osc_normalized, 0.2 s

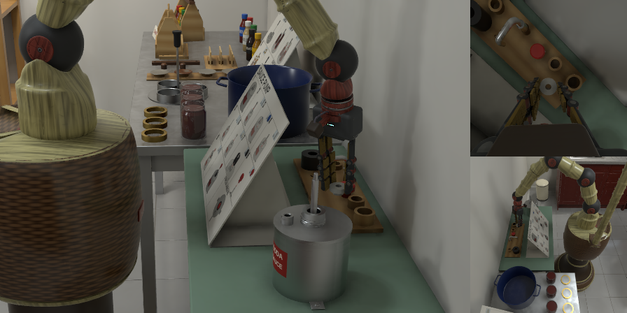R 632 -12 889, 9 15 -98, 81 -59 -1, 35. Camera 462 -1364 1510, -4 92 -39, 100 4 1

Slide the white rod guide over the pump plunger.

[0.048, -0.107, 0.219, 0.003, 0.000, -0.217, 0.53]
